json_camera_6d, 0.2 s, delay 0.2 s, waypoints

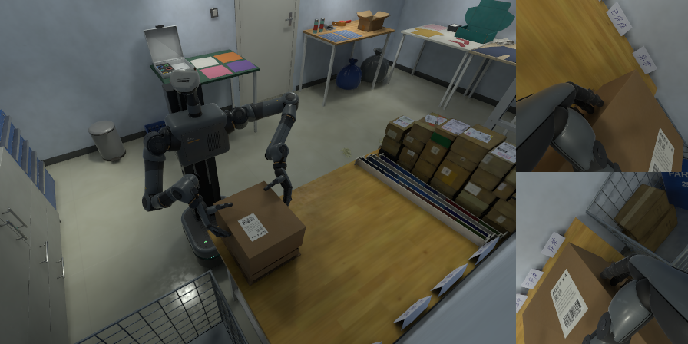R -121 194 1079, 95 11 28, -6 98 -17, 96, tips 17 -13 122, 29 106 123, 6 107 124, -18 107 121. L 81 111 1173, -54 75 -39, -74 -64 -20, 96, tips 16 12 122, 29 -106 123, 6 -107 124, -18 -107 121. Base. Camera 1103, 0 -73 -68
{"right": {"position": [-0.121, 0.194, 1.079], "rotation": [0.298, -0.148, -0.943, -0.062, 0.983, -0.174], "gripper": 0.096, "thumb": [0.017, -0.013, 0.122], "index": [0.029, 0.106, 0.123], "middle": [0.006, 0.107, 0.124], "ring": [-0.018, 0.107, 0.121]}, "left": {"position": [0.081, 0.111, 1.173], "rotation": [0.403, -0.184, -0.896, -0.742, -0.640, -0.202], "gripper": 0.096, "thumb": [0.016, 0.012, 0.122], "index": [0.029, -0.106, 0.123], "middle": [0.006, -0.107, 0.124], "ring": [-0.018, -0.107, 0.121]}, "base": [0.000, 0.000, 0.000]}

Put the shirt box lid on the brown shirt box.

{"right": {"position": [-0.119, 0.204, 1.090], "rotation": [0.294, -0.146, -0.945, -0.058, 0.984, -0.170], "gripper": 0.096, "thumb": [0.017, -0.013, 0.122], "index": [0.029, 0.106, 0.124], "middle": [0.006, 0.102, 0.126], "ring": [-0.017, 0.106, 0.121]}, "left": {"position": [0.079, 0.122, 1.182], "rotation": [0.404, -0.185, -0.896, -0.737, -0.646, -0.199], "gripper": 0.096, "thumb": [0.017, 0.012, 0.122], "index": [0.029, -0.106, 0.123], "middle": [0.006, -0.102, 0.126], "ring": [-0.018, -0.108, 0.121]}, "base": [0.000, 0.000, 0.000]}
